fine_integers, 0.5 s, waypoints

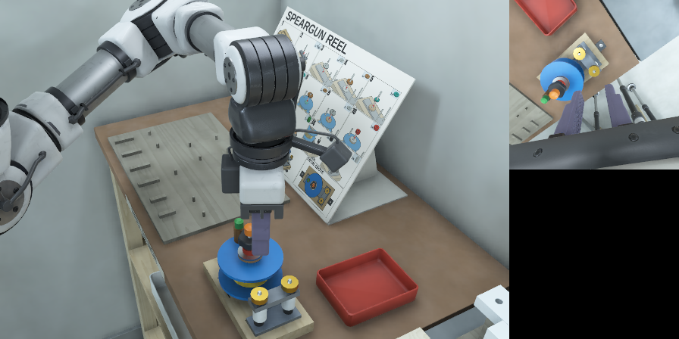R 497 -267 1058, 0 0 -100, -61 -79 0, 31. Base. Camera 191 -638 1503, 51 64 -58, 78 -62 0
49689,-26674,105848,-29714,10191,46,3098,0,0,0

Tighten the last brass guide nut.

done
